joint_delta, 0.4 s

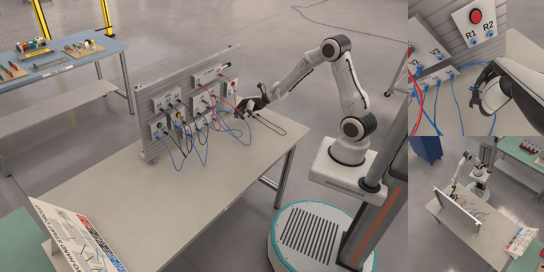R joints 24 30 118 95 34 -64, 677 -74 88, 32 72 -62, 74 -60 -31, 0, tips 24 52 154, 26 78 157, 9 64 88, -15 61 80, -31 60 72. Torso joints 531. Base. Camera 130 1257 1093, 39 -68 -63, -86 -50 1

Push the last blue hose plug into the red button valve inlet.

R521486477320504858500t502509496i502490495m500500500r500500500l501500500 B500500500
